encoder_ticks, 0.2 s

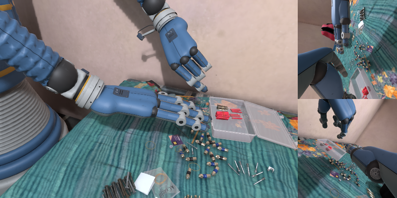R joints 101 8 32 84 3 33 -42, 845 -26 526, 32 12 -94, 88 34 34, 46, tips 92 165 118, 47 229 154, 8 245 163, -31 231 155. L joints 114 -12 -13 77 -56 33 -8, 936 204 627, 65 27 -71, -33 94 5, 43, tips 27 -27 198, 26 -123 200, 11 -70 119, -18 -65 106. Torso joints 12. Camera 994 -451 962, -30 78 -56, 93 37 2
3198,2142,2413,3006,2083,2422,1571,46,92,165,118,47,229,154,8,245,163,-31,231,155,3345,1914,1897,2929,1415,2420,1955,43,27,-27,198,26,-123,200,11,-70,119,-18,-65,106,12

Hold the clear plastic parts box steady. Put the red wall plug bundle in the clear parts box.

done
